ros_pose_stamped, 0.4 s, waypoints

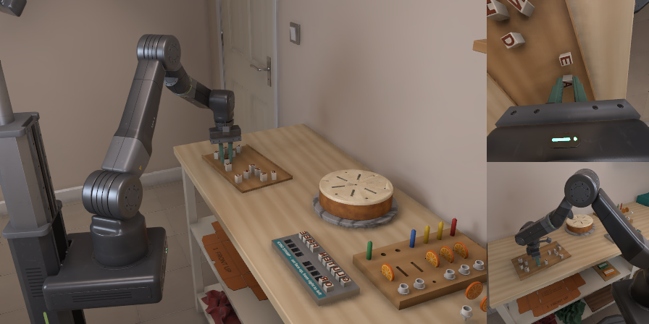R 371 508 37, 0 0 -100, -99 -13 0, 19. Base. Camera 340 -1179 802, 5 91 -42, 100 -7 -4
pose: {position: {x: 0.3711, y: 0.5084, z: 0.0366}, orientation: {x: 0.751, y: -0.661, z: 0.001, w: 0.001}}
gripper: {position: 0.0191}
base: {forward: 0.0000, left: 0.0000, turn_left: 0.000}

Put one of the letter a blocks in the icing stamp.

pose: {position: {x: 0.3716, y: 0.5076, z: 0.0598}, orientation: {x: 0.751, y: -0.661, z: 0.001, w: 0.001}}
gripper: {position: 0.0122}
